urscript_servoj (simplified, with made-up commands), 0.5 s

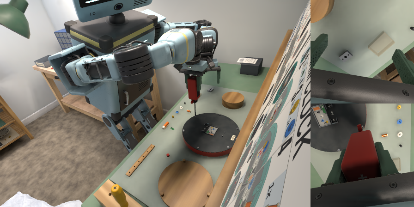R joints 118 4 -98 98 -79 84 3, 381 52 215, 0 -3 -100, -100 2 0, 42. L joints 83 60 -75 130 77 -93 6, 357 248 129, 1 -1 -100, -88 -47 0, 110. Torso joints 476. Base. Camera 722 -583 651, -56 60 -57, 80 58 -18
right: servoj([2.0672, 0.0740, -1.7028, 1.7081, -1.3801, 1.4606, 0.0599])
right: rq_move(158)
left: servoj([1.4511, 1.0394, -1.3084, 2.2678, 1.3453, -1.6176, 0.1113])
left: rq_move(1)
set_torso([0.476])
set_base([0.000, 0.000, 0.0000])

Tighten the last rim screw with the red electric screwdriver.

right: servoj([2.0650, 0.0846, -1.6920, 1.7212, -1.3862, 1.4610, -0.0327])
right: rq_move(182)
left: servoj([1.4524, 1.0395, -1.3075, 2.2688, 1.3462, -1.6186, 0.1120])
set_base([0.000, 0.000, 0.0001])
